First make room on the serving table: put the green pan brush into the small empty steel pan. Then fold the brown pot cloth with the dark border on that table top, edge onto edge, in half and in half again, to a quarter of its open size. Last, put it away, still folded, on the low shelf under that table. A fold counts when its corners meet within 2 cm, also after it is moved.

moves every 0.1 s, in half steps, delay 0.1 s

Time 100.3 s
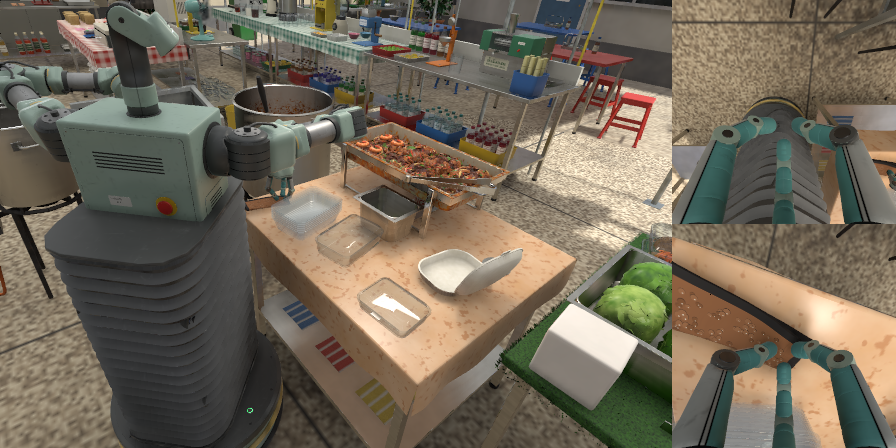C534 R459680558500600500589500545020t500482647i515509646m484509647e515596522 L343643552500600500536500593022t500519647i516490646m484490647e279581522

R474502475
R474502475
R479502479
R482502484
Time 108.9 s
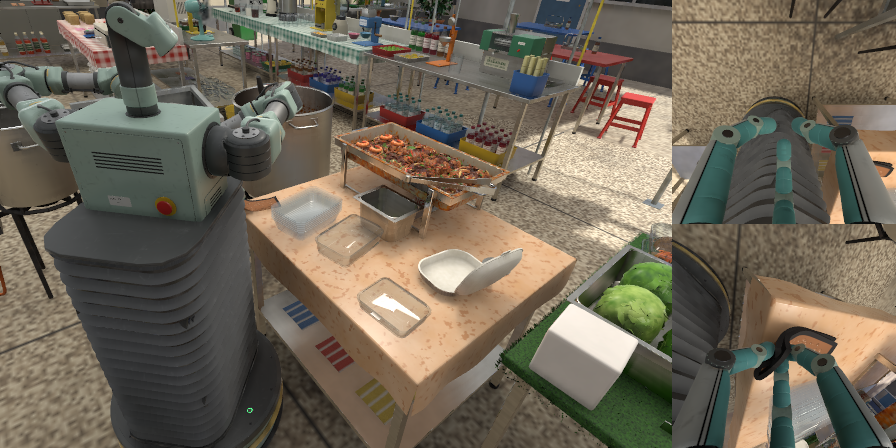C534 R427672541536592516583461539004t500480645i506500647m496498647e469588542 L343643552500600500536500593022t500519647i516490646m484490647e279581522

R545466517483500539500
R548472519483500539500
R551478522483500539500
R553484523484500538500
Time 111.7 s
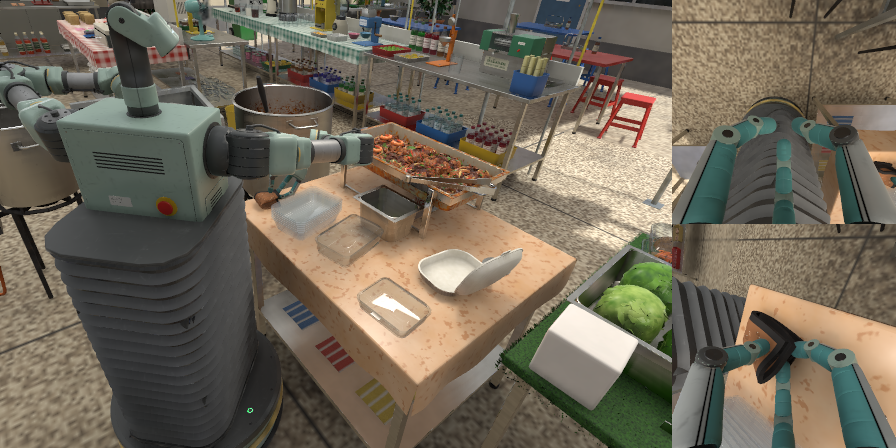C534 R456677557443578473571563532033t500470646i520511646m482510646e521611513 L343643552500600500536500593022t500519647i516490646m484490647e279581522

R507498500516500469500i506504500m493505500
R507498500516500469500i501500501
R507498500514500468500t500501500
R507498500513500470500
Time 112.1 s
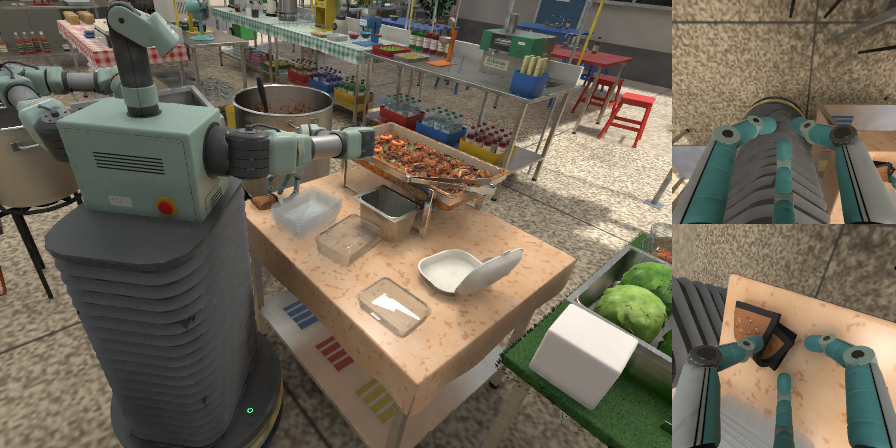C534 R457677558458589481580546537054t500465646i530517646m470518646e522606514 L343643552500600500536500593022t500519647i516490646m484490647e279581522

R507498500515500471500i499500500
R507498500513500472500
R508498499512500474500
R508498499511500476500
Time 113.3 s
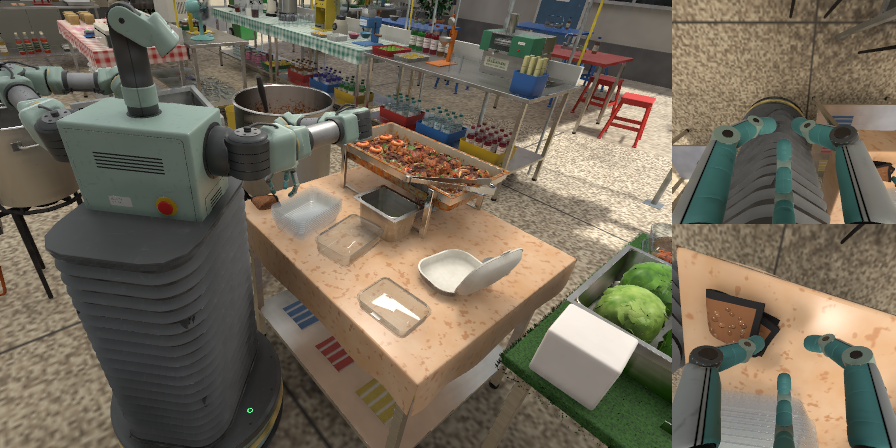C534 R461673559493600497591508542053t500466646i530517647m470518646e519595519 L343643552500600500536500593022t500519647i516490646m484490647e279581522

R477466487506500489500
R481474488503500492500
R489486492
hold
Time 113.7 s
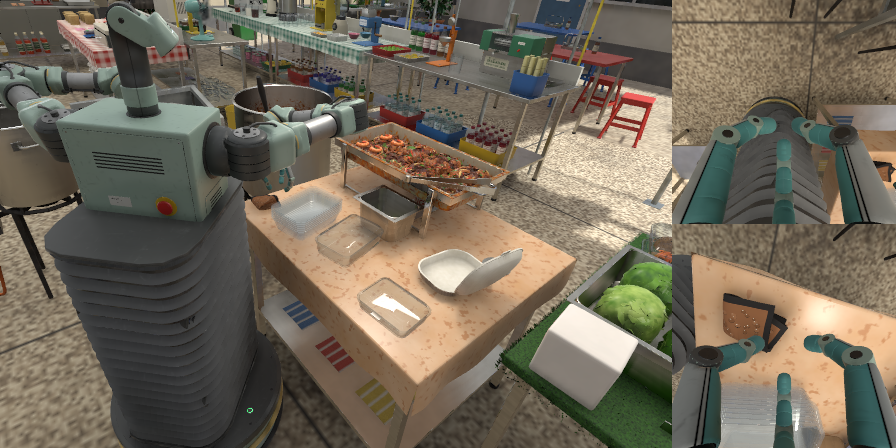C534 R457668557499600500591501542053t500466646i530517647m470518646e516590521 L343643552500600500536500593022t500519647i516490646m484490647e279581522

hold
R500496497
hold
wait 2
R497498498502508501500t500504500i496498500m503498500
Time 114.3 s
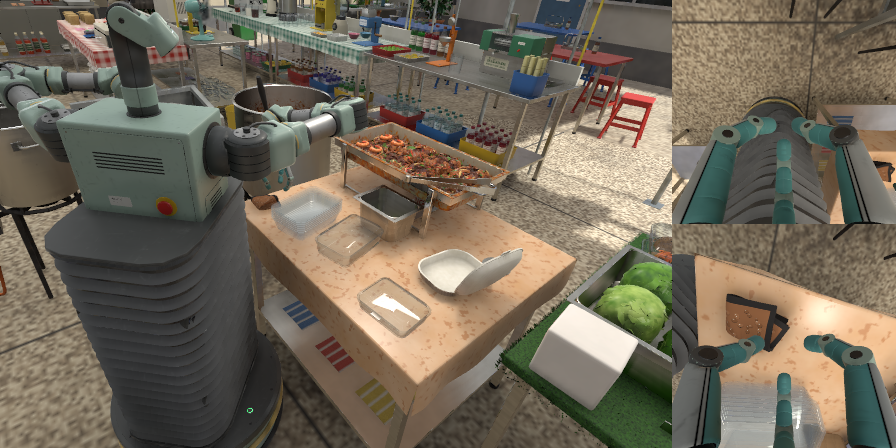C534 R457667557500600500591500542053t500466646i530517647m470518646e515589522 L343643552500600500536500593022t500519647i516490646m484490647e279581522

R492498494502518504500t500512500i489494500m510494500
R489500492501530508500i489494500
R486500489502536511500t500512500i489494500m510494500
R486500489502540511500t500505500i495497500m509494500
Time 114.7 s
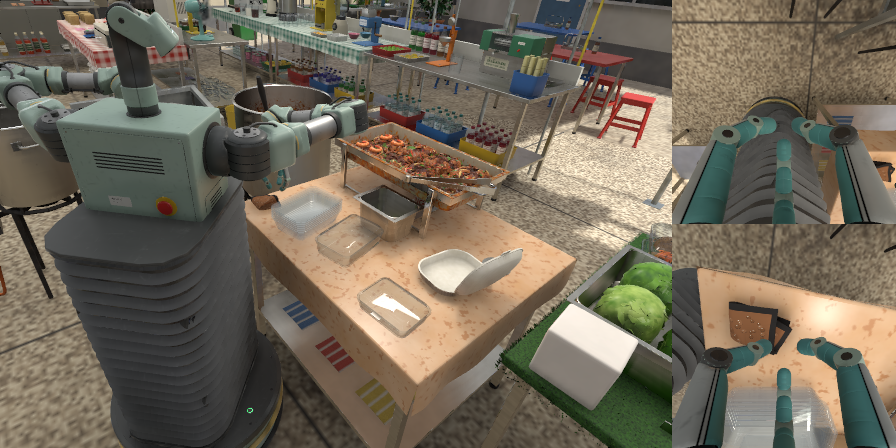C534 R455667556497600501595503531032t500477647i521512647m478513646e516591521 L343643552500600500536500593022t500519647i516490646m484490647e279581522

R484500488502542511500t500505500i495497500m504498500
R484498488502544511500t500503500m504498500
R482500487500544513500t500503499i495497498m503498498
R484498488502544514500t500509496i488493493m511493494
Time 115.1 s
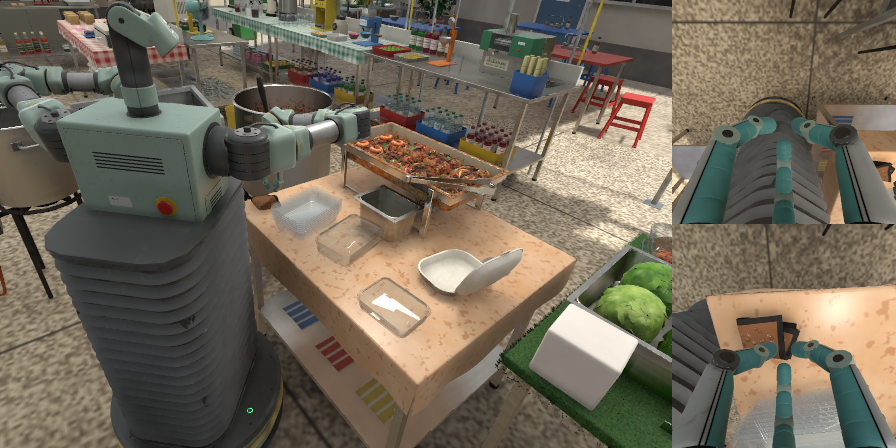C534 R452668555491600503599509506019t500483647i515509647m484509647e518594519 L343643552500600500536500593022t500519647i516490646m484490647e279581522

R484500488502544514500t500502499i497498498m502499499
R482498487503544512500t500505498i494496497m506497498
R482500487502542511500t500506497i492495496m508496496
R482500487502542511500t500507497m509495495
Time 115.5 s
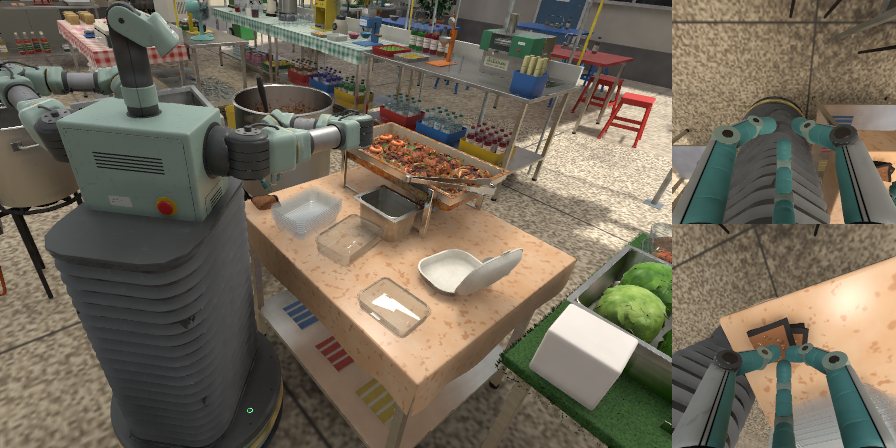C534 R449668553484598508597517480005t500488644i508505643m490506644e520599517 L343643552500600500536500593022t500519647i516490646m484490647e279581522

R484500488502542511500t500494503i508504504m494503504
R482500487500544513500
R482498487502544514500i508505504
R482500487502544514500
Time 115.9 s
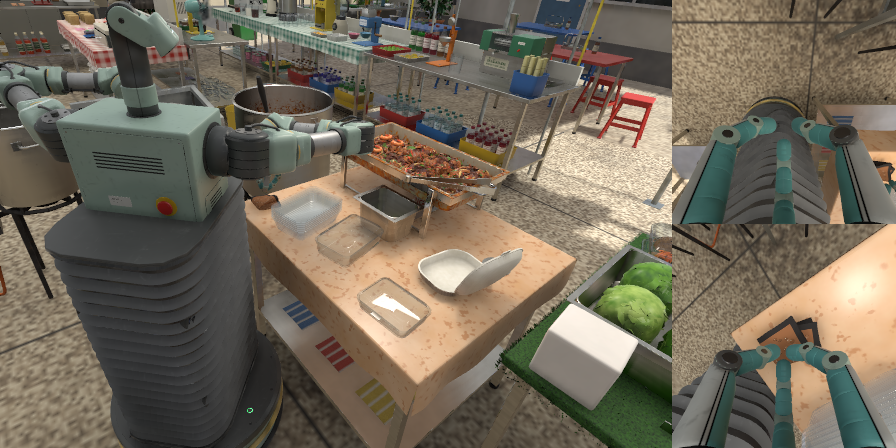C534 R446668551480597513587524457012t500485646i512506645m488507646e521603515 L343643552500600500536500593022t500519647i516490646m484490647e279581522

R484502488503542512500
R490510490504536511500
R497516490506530509500
R500516493505522506500
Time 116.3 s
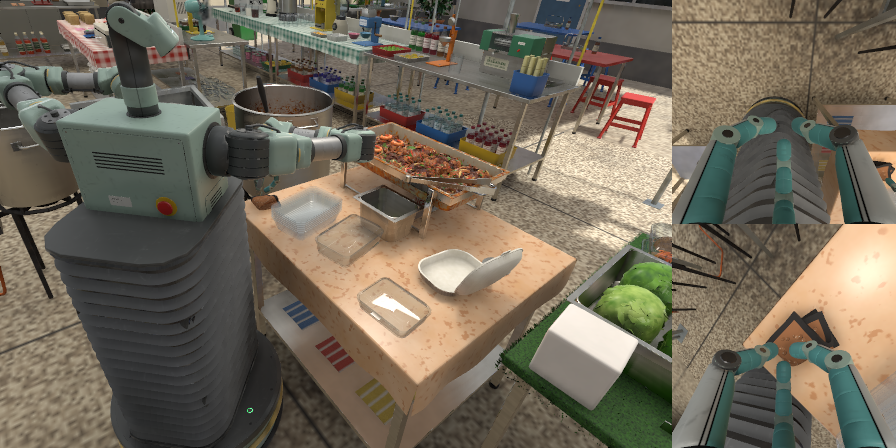C534 R443669550477595520572530438016t500484647i514508646m486507647e522608513 L343643552500600500536500593022t500519647i516490646m484490647e279581522

R502514494504516505500
R507510498505514504500
R512508497503512502500
R518506496503512502500
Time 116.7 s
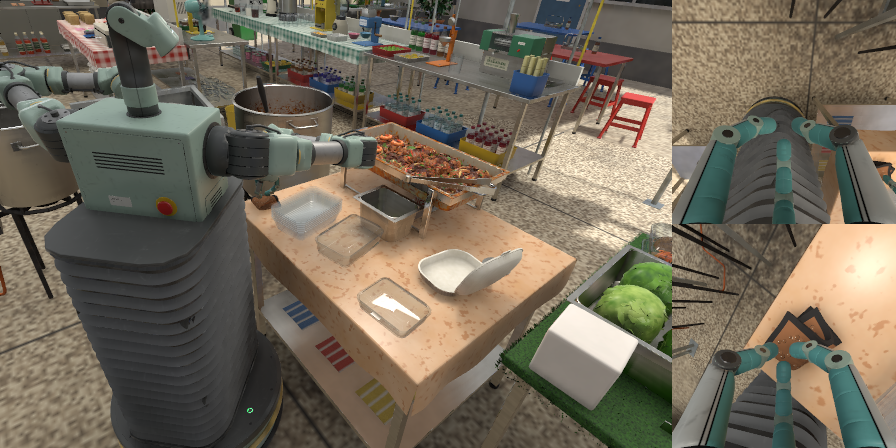C534 R444672549476594525564534432016t500484647i514508646m486507647e523612511 L343643552500600500536500593022t500519647i516490646m484490647e279581522

R520506497503510502500
R521508499503510502500
R521506499503510502500
R520506497503512502500
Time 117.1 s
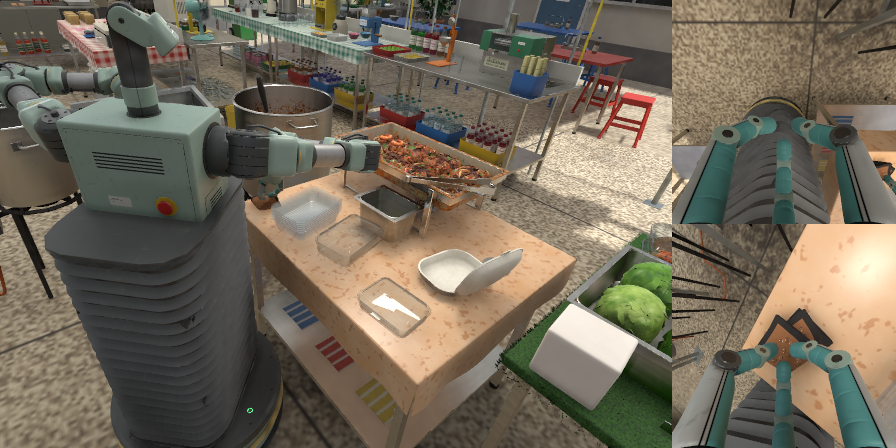C534 R447673549477593528559536428016t500484647i514508646m486507647e526613507 L343643552500600500536500593022t500519647i516490646m484490647e279581522

R517506498503510502500
hold
hold
hold
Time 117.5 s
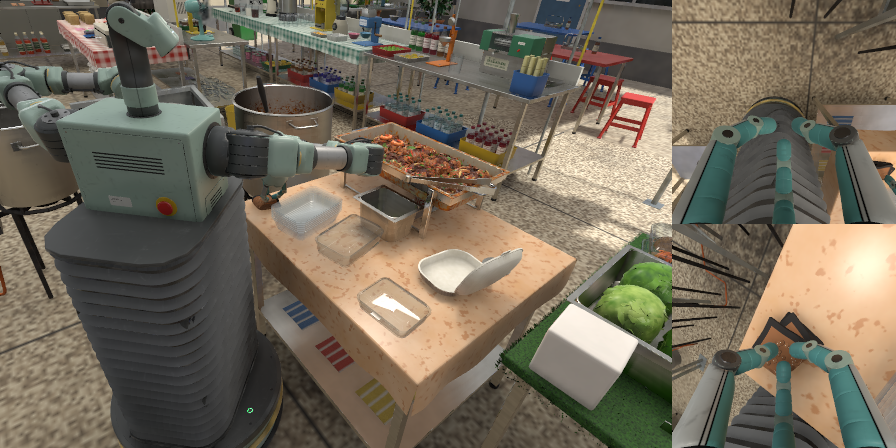C534 R450675549477592530555538426016t500484647i514508646m486507647e528614504 L343643552500600500536500593022t500519647i516490646m484490647e279581522

hold
R506502495502512501500
R512508494503522502500
R518510493505528504500
R519510495506530502500
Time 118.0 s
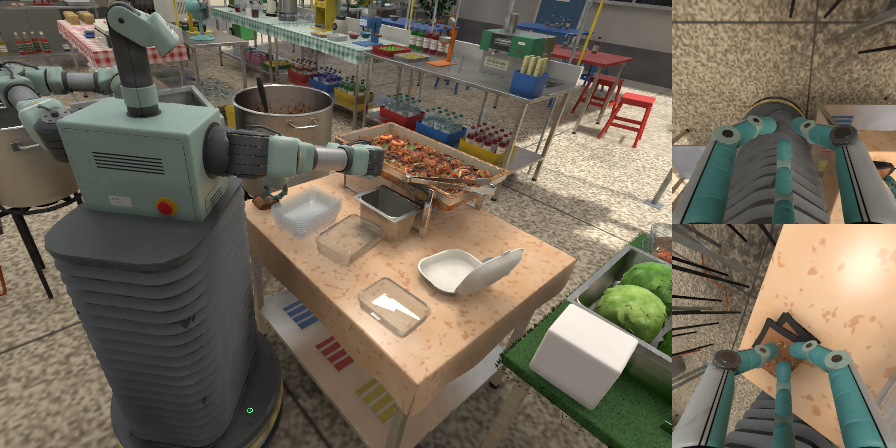C534 R451676549479592533549539422016t500484647i514508646m486507647e528615503 L343643552500600500536500593022t500519647i516490646m484490647e279581522

R518508493504528501500
R513504492504524501500
R509500494502516501500
hold
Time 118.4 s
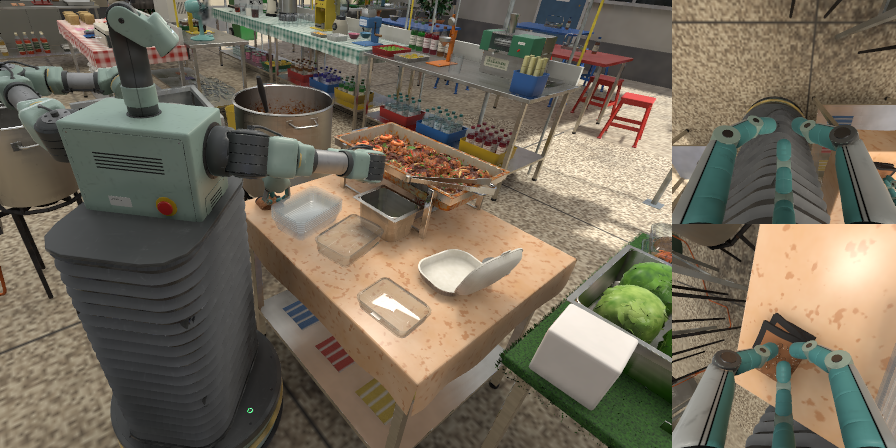C534 R454677548484591539536542417016t500484647i514508646m486507647e529618501 L343643552500600500536500593022t500519647i516490646m484490647e279581522

R501498498
hold
hold
R500500497 L513504502499504492500t500508500i507496500m493496500
R500504497 L525510507497508485500t500517500i515492500m486492500
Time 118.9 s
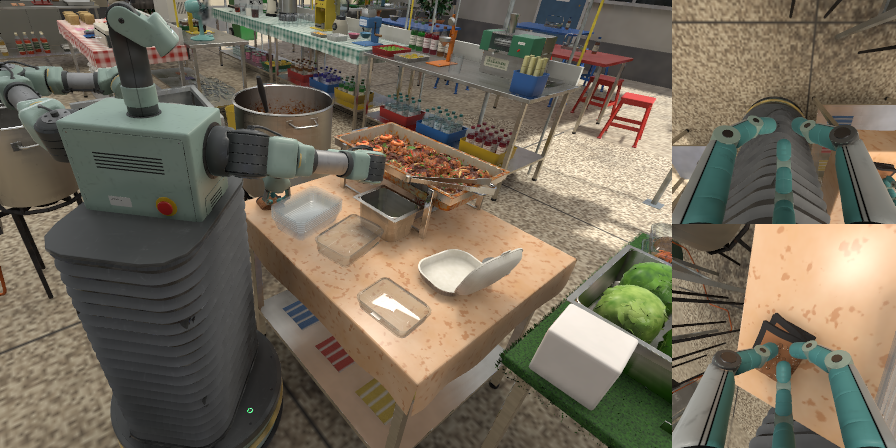C534 R454677548484591539534542416016t500484647i514508646m486507647e529618500 L343643552500600500536500593022t500519647i516490646m483490647e279581522

L540518513495512474500t500521500i518490500m482490500
R498504499 L551524516494514468500i514492500
Ri500501501m500501500 L558530519493516462500
R497500500502498501500 L564532521493516460500
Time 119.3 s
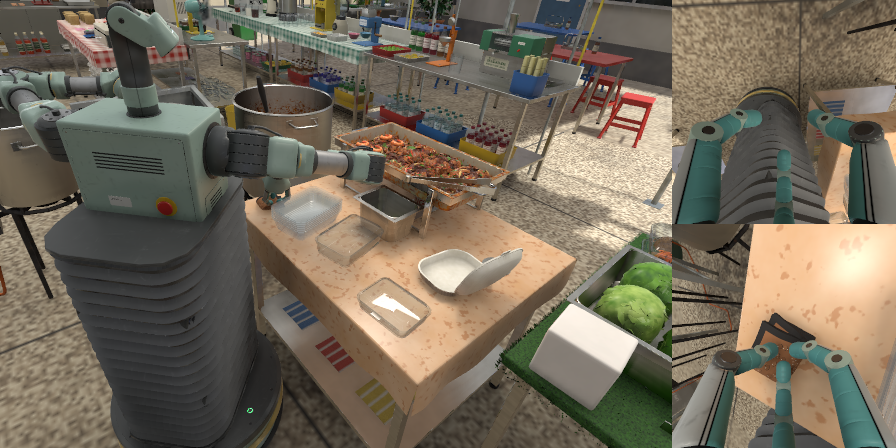C534 R454678548484591539534542416016t500484647i514508646m486507647e529619500 L350647555515599496543497590062t500540647i533481647m467481647e280585523

R493500502504494501500 L566534522493516457500
R488500503506490502500m499501500 L569534522493518457500
R482500507506486502500 L566534522493518457500
R477498510508484503500i500501500 L567534524493518457500
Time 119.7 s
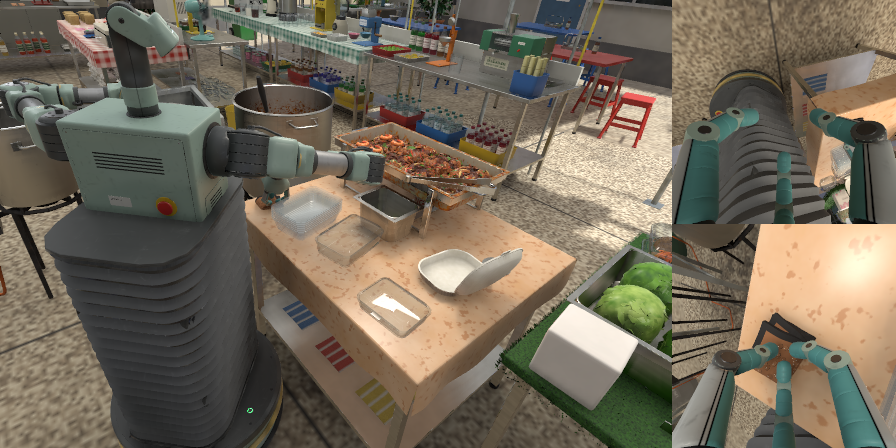C534 R453678549482590540537544418016t500484647i514508647m487508646e529619500 L363653558538592489550490586066t500541647i535480646m465480647e281593525

R473498512509480504500 L566534522493516457500
R470500513510478507500m499501501 L567536524493516457500
R468500513510474507500 L569536522493518457500
R466498515511474508500m499501501 L569536522493518457500
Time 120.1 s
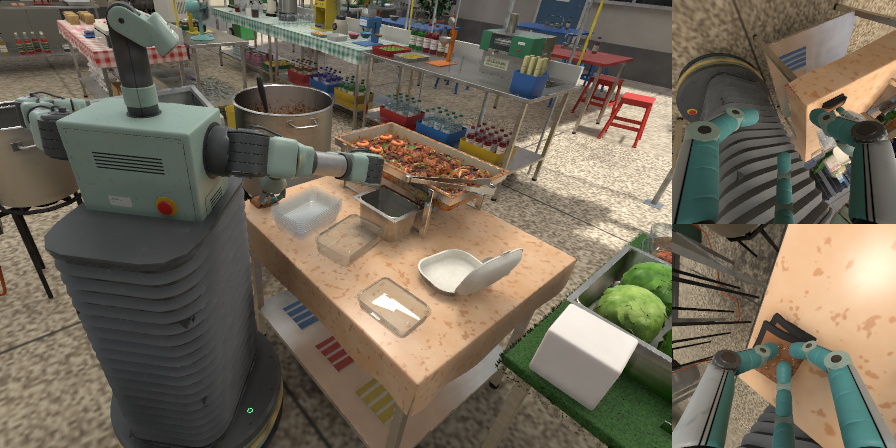C534 R448678551475587542545549425016t500484647i514508647m486508646e528621501 L375659562558578479555480581066t500541647i535480646m465480647e286603529

R466498515511474508500e494502505 L569536522493518457500
R466500515511474508500 L567536524493516457500
R468498513511476508500i501501500 L569536522493516457500
R470500513508476509500 L569536522493516457500
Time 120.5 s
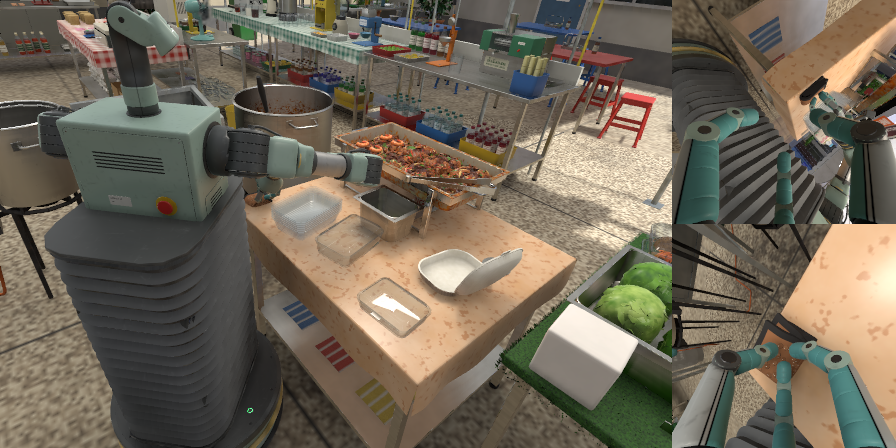C534 R442678554464583543553556436016t500484647i513508647m486508647e527621501 L387665566573560468558470576066t500541647i535480646m465480647e295615534

R473498512508478509500 L569536522493518457500
R474498511507480508500 L569536522494518458500
R477498510507484508500m499501501 L570536521493518460500
R481498508505486506500 L569536518495516461500
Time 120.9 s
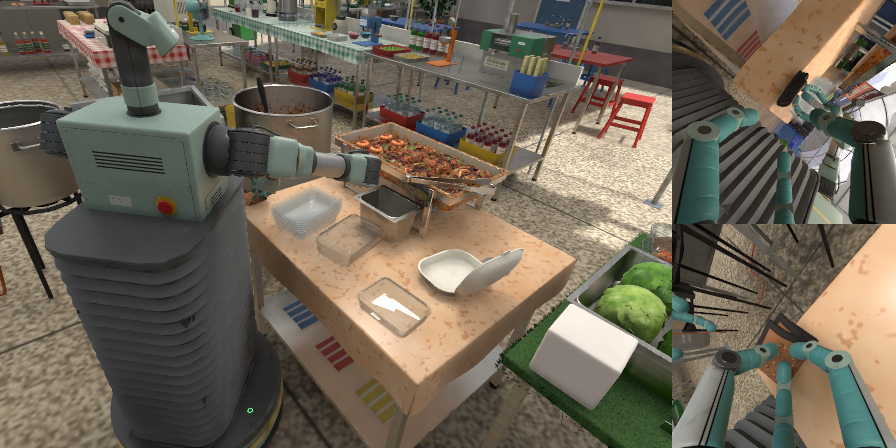C534 R437678556455579541558561446016t500484647i514508646m486508647e527622502 L399671570582538457557459572066t500541647i535480646m465480647e311627538

R485498506505488504500i501501501 L572536505494512468500
R486498505503490502500 L571536489497508478500
Rm499501500 L563530477
L548524476
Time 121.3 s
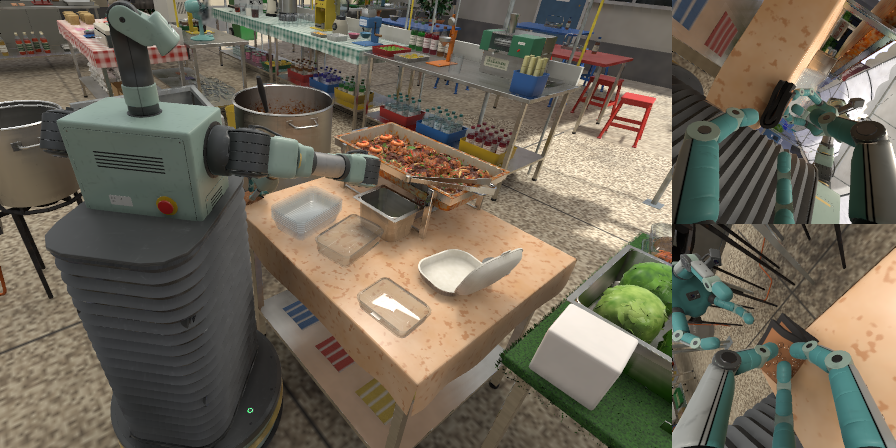C534 R435678558450577540560564452016t500484647i514508646m486508647e526623502 L412678571584522450554452569066t500541647i535480646m465480647e332635542

L529514482501500498500
hold
hold
hold
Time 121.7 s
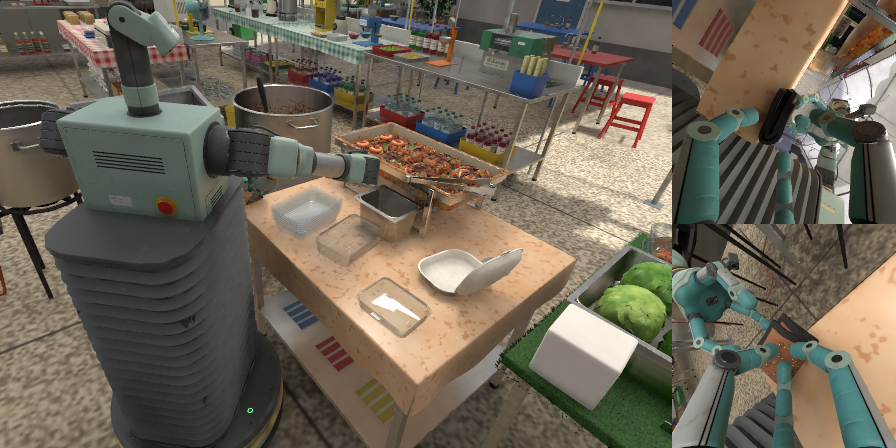C534 R434678558450577539560564452016t500484647i514508647m486508646e526623503 L417680568584521450553451569066t500541647i535480646m465480647e337639541

hold
hold
L497496498
L495496496
hold
Ri501500501
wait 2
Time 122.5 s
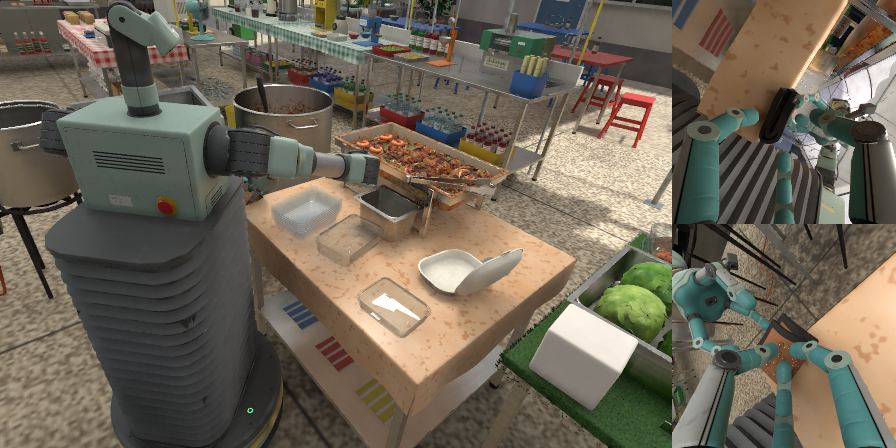C534 R434678558450577539560564452016t500484647i514508647m486508646e526623503 L417680568584521450553451569066t500541647i535480646m465480647e337639541

L509500492495504494500
L518502486492508487500
Rm498501501 L527504481491508486500
L531502479492506487500
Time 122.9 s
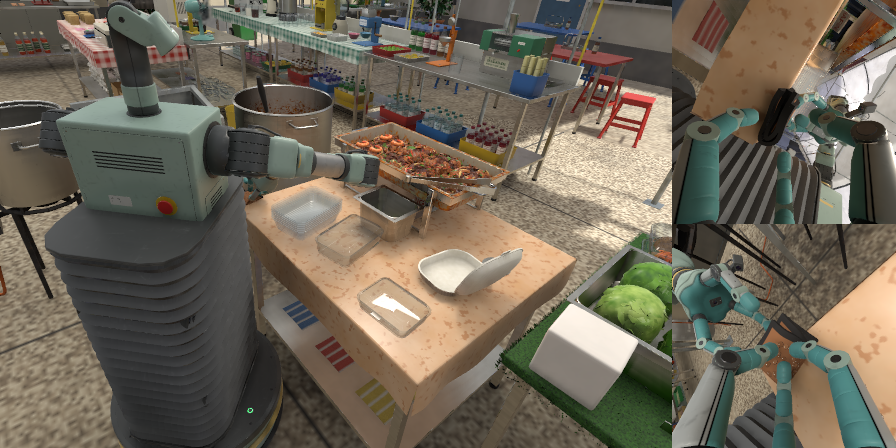C534 R434678558450577539560564452016t500484647i514508647m486508646e526623503 L418681567583516447553451569066t500541647i535480646m465480647e341639541

Ri502501500 L531500476
L529498475
L524496478
L518496483
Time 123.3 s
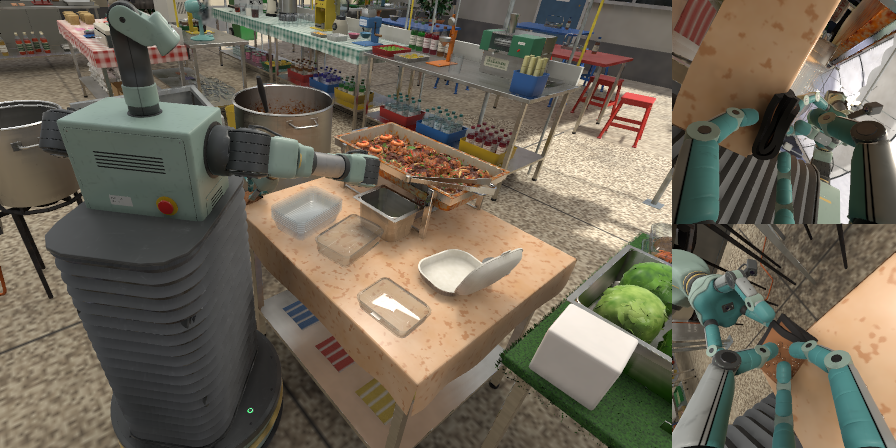C534 R434678558450577539560564452016t500484647i514508646m486508647e526623503 L424681563583510445552450569066t500541647i535480646m465480647e348641540

hold
Ri501502501
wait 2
Rm499501501 Lt500495500i496502500m505503500
hold
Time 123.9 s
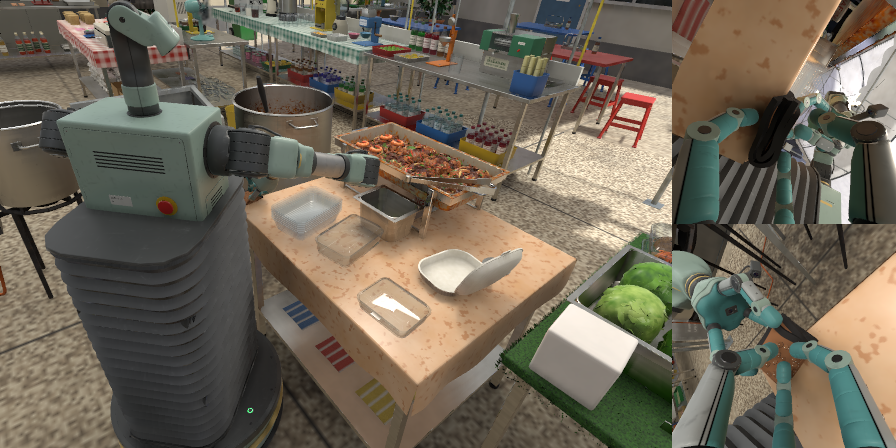C534 R434678558450577539560564452016t500484647i514508646m486508647e526623503 L426681562583510445552450569066t500541647i535480646m465480647e347642539

Lt500495500i496502500m505503500
Lt500494500i496502500m505503500
Lt500494500i496503500m505503500
Lt500494500i496503500m505503500
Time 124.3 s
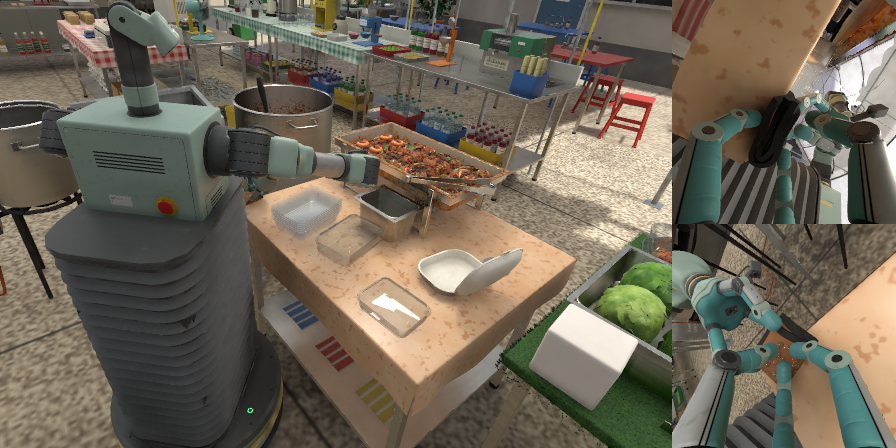C534 R434678558450577539560564452016t500484647i514508647m486508647e526623503 L426681562583510445552450569055t500535647i531482647m470483647e347642539

Lt500494500i496502500m505503500
Lt500494500i496502500m505503500
Lt500495500i496502500m505503500
Lt500495500i496502500m505503500
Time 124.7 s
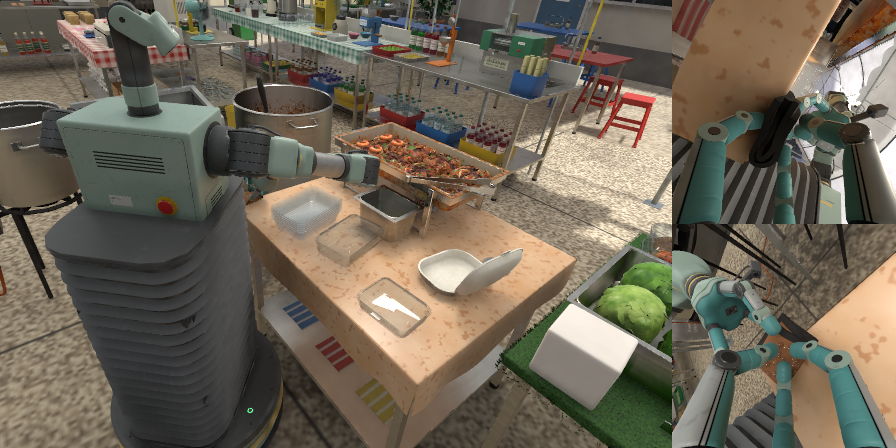C534 R434678558450577539560564452016t500484647i514508647m486508647e526623503 L426681562583510445552450569041t500527647i527485646m476486647e347642539

Lt500495500i496502500m505503500
Rm499501500 Lt500495500i496502500m505503500
Lt500495500i496502500m505503500
Lt500495500i496503500m505503500
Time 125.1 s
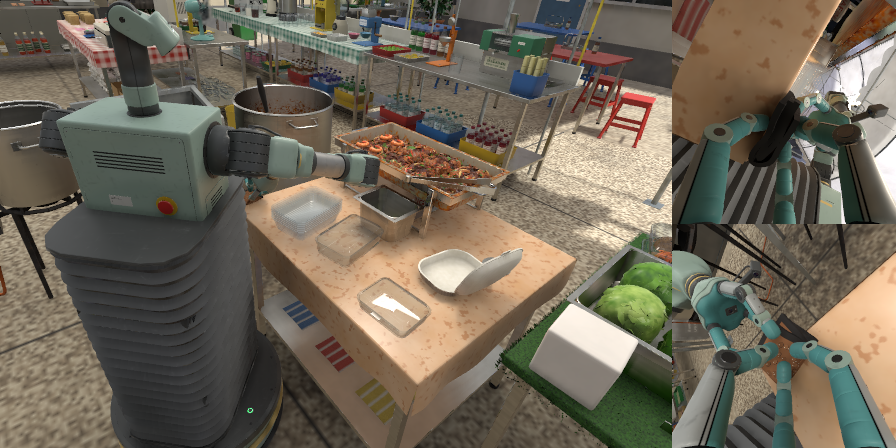C534 R434678558450577539560564452016t500484647i514508647m486508647e526623503 L426681562583510445552450569030t500521647i522487647m481489647e347642539

Lt500494500i496503500m506503499
Lt500494500i496503500m506503499
Lt500494500i495503500m506503500
Lt500493499i495503499
